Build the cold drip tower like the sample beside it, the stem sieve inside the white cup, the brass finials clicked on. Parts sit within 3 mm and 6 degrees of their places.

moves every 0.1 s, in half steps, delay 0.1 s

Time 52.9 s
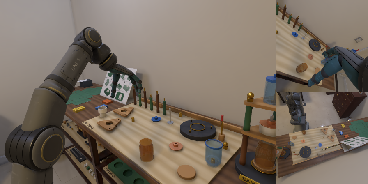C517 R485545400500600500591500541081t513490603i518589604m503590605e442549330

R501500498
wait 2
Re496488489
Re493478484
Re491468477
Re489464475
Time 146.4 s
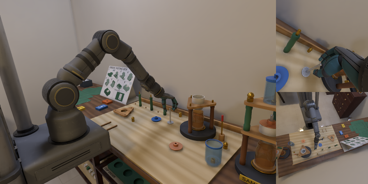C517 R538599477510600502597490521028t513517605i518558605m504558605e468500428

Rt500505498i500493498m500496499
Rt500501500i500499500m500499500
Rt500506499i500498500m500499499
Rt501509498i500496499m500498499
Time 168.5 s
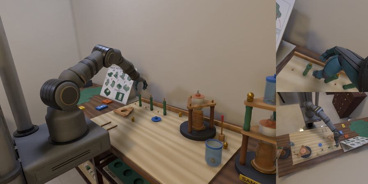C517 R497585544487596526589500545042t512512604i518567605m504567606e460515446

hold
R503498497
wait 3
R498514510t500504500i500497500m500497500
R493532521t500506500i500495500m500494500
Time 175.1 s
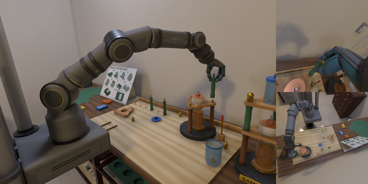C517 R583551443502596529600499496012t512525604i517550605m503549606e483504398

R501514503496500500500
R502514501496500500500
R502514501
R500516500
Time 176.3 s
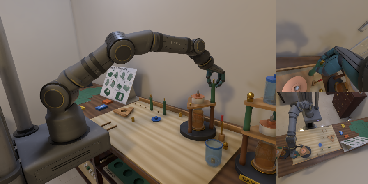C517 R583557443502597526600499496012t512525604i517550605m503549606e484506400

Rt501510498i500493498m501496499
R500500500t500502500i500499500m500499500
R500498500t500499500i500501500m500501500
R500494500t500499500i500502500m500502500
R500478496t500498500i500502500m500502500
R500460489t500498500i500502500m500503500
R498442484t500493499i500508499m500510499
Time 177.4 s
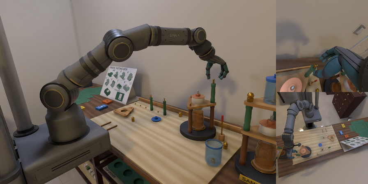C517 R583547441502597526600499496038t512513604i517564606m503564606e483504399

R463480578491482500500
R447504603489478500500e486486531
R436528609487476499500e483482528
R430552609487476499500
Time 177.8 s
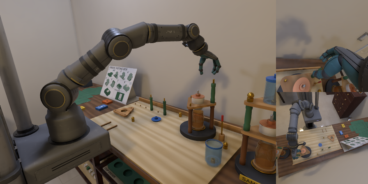C517 R577544452499598521600500505043t513512604i517567606m503567606e481503403

R426568603487476499500
R425578600489478500500
R425582596489478500500
R424584593490478498500
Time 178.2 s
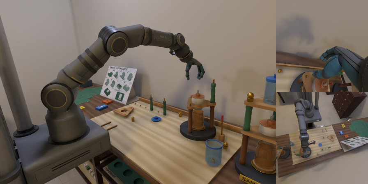C517 R567553466498599515599499517043t513512604i517567605m503567606e478500407

R422584592490478498500
R422584592490478498500
R420582591490478498500
R420580591490476498500
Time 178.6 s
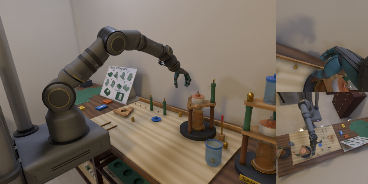C517 R553568482498600508596500529043t513512604i517567606m503567606e476500414

R420578587491478496500
R426572578491480496500e489522550
R434560569493482497500
R449546552495486498500
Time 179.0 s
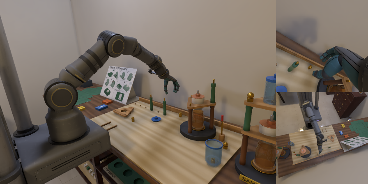C517 R542578494499600503592500539043t513512604i517567606m503567606e474503423

R464532537496490498500
R478518521
hold
R497502503
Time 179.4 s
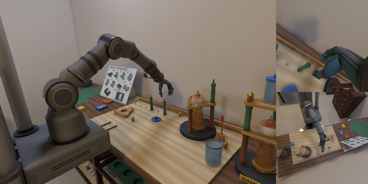C517 R535585501500600500589500545043t513512604i517567605m503567606e473505427

hold
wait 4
R503498497
hold
hold
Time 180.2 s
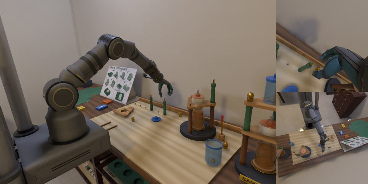C517 R535585501500600500589500545043t513512604i517567605m503567606e473505428

hold
R500500500
hold
R499502502t500504500i500497500m500497500
R498516505t500506500i500495500m500494500
R495534511i500495500
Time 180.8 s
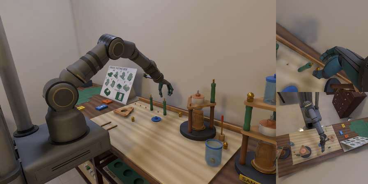C517 R535585501500600500589500545042t513512604i517567606m503567606e473505428

R493552516t500504500i500494500m500494500
R493562516t500504500i500494500m500494500
R493558515i500494500m500494500
R496548509t500504500i500494500m500494500
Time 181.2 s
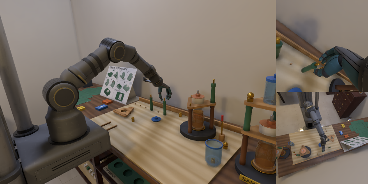C517 R534593504500600500589500545027t513519604i517559606m503558606e473509431

R498530504t500504500i500494500m500494500
Rt500504500i500494500m500494500
Rt500504500i500494500m500494500
Rt500504500i500494500m500494500
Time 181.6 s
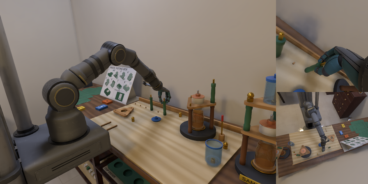C517 R534598505500600500589500545016t513523604i517552606m503551606e473512433

Rt500501500i500498499m500499499
Rt500507498i500495498m501498498
R500498500t501514496i500492497m501497498
R500484500t501517495i499490496m501495498
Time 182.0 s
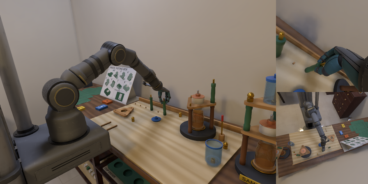C517 R534598505500600500589500545014t513523605i518550606m503549605e473512433

R503466499i499490496
R509446489t501516495i499489496m500493497
R519432478t501511497i500492498m500495498
R537414457
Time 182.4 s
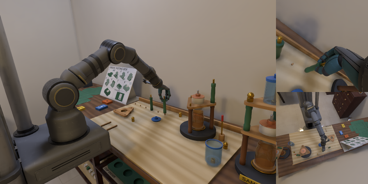C517 R534593504500600500589500545012t513524604i518549605m504549605e473510432

R553400440500498500500
R565392424i499492497
R569390415
R571392409
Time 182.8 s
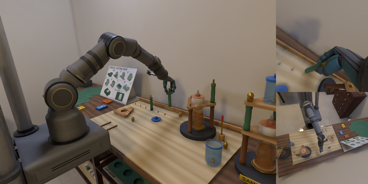C517 R541580497500600500589500546012t513524604i518549606m504549605e474504424

R571396405e515476428
R571398400e514482430
R569402399
R563412403
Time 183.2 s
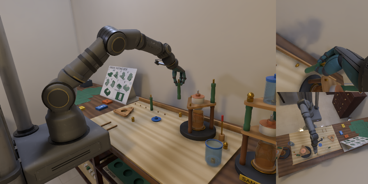C517 R553562481500600500589500546012t513524604i518549606m504549605e476500413

R557428412t502512497
R545454428
R533474445
R519488467
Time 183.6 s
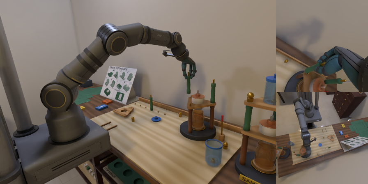C517 R562551467500600501589500546012t513524604i518549606m504549605e478499405

hold
hold
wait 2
R503502499
R502506501
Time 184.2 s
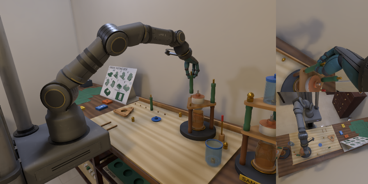C517 R564550464500600500589500546012t513524604i518549606m504549605e478499404

R504510502
R503514503501500503500
R504514502
R502516501
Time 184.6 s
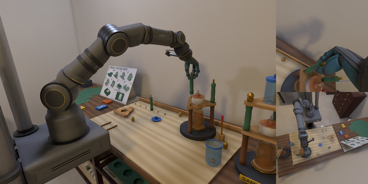C517 R564551465500600500589500546012t513524604i518549606m504549605e479500404

R500516500
R500516500
R500514500
R500514500
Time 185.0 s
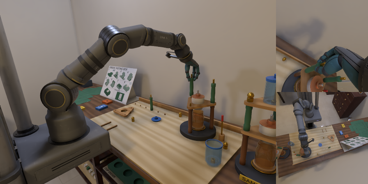C517 R564554465499600501589501546012t513524604i518549606m504549605e480501404

R500514500
R500514500
hold
hold
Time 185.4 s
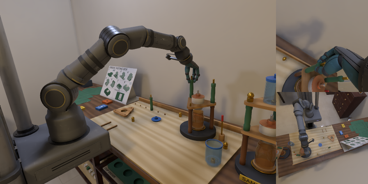C517 R564556465499600501589501546012t513524604i518549606m504549605e480501404

hold
Rt503513496
hold
hold
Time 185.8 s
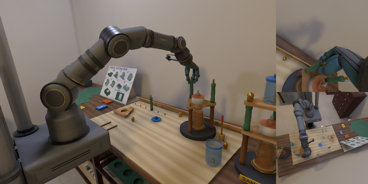C517 R564557465499600501589500546012t513524604i518549606m504549605e480501404

R500502500
hold
Rt500512497m500496499
hold
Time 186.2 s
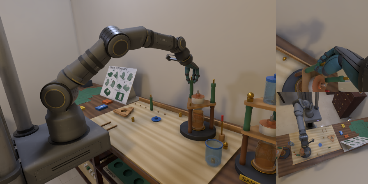C517 R564557465499600501589500546012t515525604i518549606m504549605e480501404

Rt500514496i499491496m500495498
Rt501516495i499490496
Rt501517495i499489496m500494498
Rt501511497i500493498m500496499
R500500500t500502500i500498500m500499500
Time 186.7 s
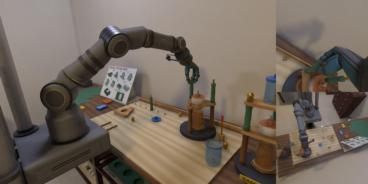C517 R564557465499600501589500546011t514525604i518549605m503549606e480501404

R500498500t500499500i500501500m500501500
Rt500498500i500501500m500502500
R500490500t500498500i500502500m500502500
R501472498t500498500i500503500m500503500
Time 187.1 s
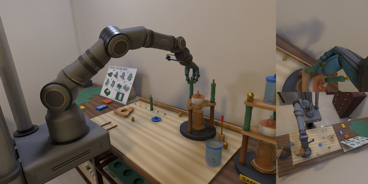C517 R564557465499600501589501546015t514523605i518550606m503550606e480501404

R501450498t500494499i500509499m501509499
R501438498t499489499i500513499m501514499
R498438504500498500500t499489500i500514500m501514500
R493456515500496500500t499494500m500509500
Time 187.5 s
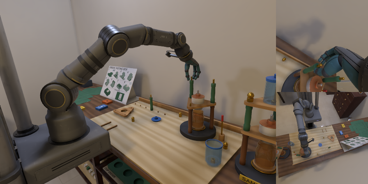C517 R564551465499600501589500546028t514517604i518558605m503558605e479500404

R483482534500494500500
R466512561500492500500
R450538587500490500500
R439554607498488499500e495508540
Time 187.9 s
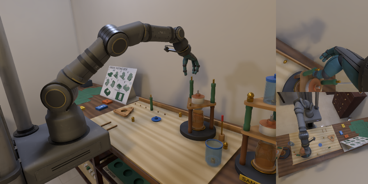C517 R563546468499600501588500548043t513511604i518567606m503567605e478500406

R433564615501488498500
R427570614501488498500
R423572613500488500500
R419574608500488500500
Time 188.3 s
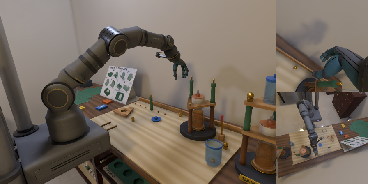C517 R552556486500600500584500554044t513511604i518567606m503567605e478501413

R415576607500488500500
R411576602500488500500
R408574599501486498500
R405574596500486500500
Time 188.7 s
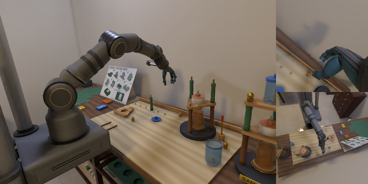C517 R539568503500600500581500559044t513511604i518567606m503567605e475504422

R406572592501488498500e480532559
R413566582500490500500e480534555
R424556571500490500500
R441542553
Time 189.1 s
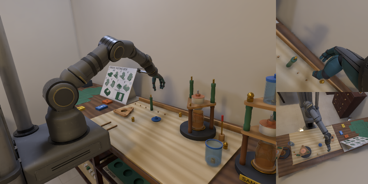C517 R524579517500600500577500564044t513511604i518567606m503567605e472508432

R460528535500494500500
R478514519
hold
hold
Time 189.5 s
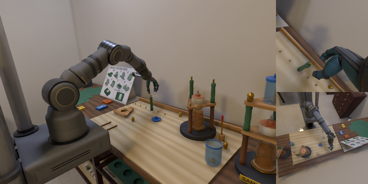C517 R517585524500600500574500567044t513511604i518567606m503567605e469512437

hold
hold
R497512503t500504501i500496500m500496500
R495526506t500505501i500495500m500495500
R493540510t500505500i500495500m500495500
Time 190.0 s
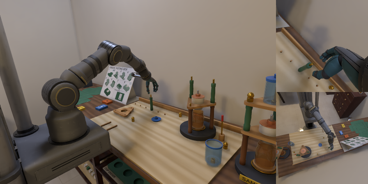C517 R516585525500600500574500567042t513512604i518567606m503567605e469512437

R493544510t500505500i500494500m500495500
R493546510t500505500i500494500m500495500
R494544508t500505500i500494500m500495500
R496540505t500505500i500494500m500495500
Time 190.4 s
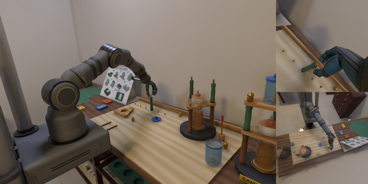C517 R515591526500600500574500567031t513517605i518560606m503561605e469515440

R497532503t500505500i500494500m500495500
R497520503t500505500i500493500m500495500
Rt500505500i500493500m500495500
Rt500506500i500493500m500495500
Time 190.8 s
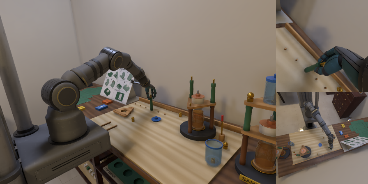C517 R514598527500600500574500567017t513523605i518552606m503554605e469519442

Rt500502499i500497499m500499499
Rt500508498i499495498m500498499
R501502498t501514495i499492496m500497498
Rt501518494i499489496m500495498
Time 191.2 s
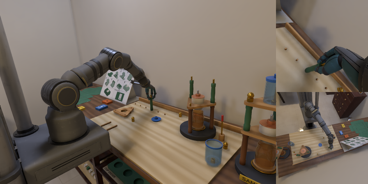C517 R514598527500600500574500567013t513525605i518549606m503552605e468519442

Ri499490496m500494498
R501490498t501510497i499494498m501495498
R501472498
R507452490500504500500
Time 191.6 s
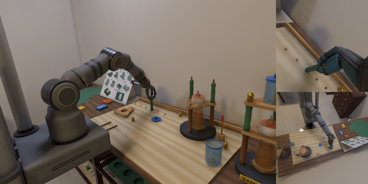C517 R514598527500600500574500567010t512527604i518547605m503552605e468519442

R513434475500508500500m500495498
R524424451500512500500
R535420426500516500500
R548422403500518500500
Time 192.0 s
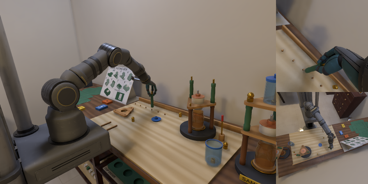C517 R515591526500600500575500566010t513527604i518547605m503552605e468513439

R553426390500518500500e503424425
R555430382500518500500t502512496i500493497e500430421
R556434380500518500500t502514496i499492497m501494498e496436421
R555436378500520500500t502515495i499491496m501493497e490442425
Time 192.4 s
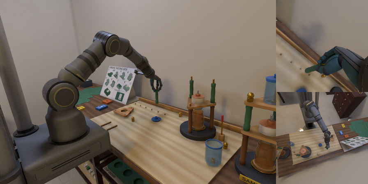C517 R523578509500600500582499557010t513527604i518547605m503552605e468501428

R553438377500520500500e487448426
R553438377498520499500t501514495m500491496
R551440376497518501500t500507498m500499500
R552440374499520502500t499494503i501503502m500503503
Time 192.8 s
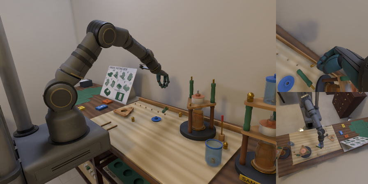C517 R532568490501600501587499548000t513535602i517543603m504545602e467492416

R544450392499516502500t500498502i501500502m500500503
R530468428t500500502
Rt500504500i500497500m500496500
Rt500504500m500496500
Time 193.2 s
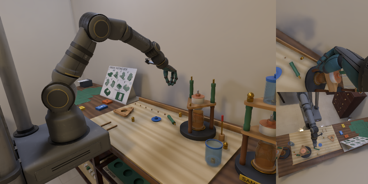C517 R539560473500600500591500540000t513533604i518544606m504546605e464487408

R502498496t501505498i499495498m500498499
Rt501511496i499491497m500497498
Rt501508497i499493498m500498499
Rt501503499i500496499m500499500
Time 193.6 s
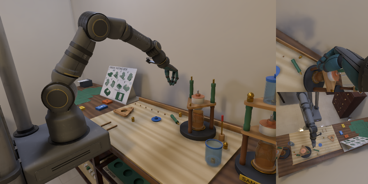C517 R540560472500600500592500540000t512535604i518542605m504542604e464487407

Rm500500501
R498510505502504501500t501500500i500501500m500503501
R493528515504510502500t500488501i501513502m500514501
R489558526511518505500t500477500i502524501m500519500
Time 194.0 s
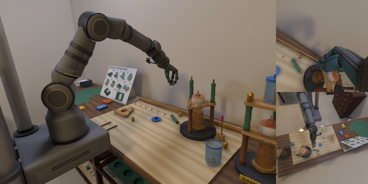C517 R540560472500600500592500540000t512535604i518542605m504543605e464487407

R489590535519522506500t501477500i500526500m500520500
R494616528529522509500i499521498m500516499
R505634513535522509500i499509498m500510500
R517638490542520510500i499503499
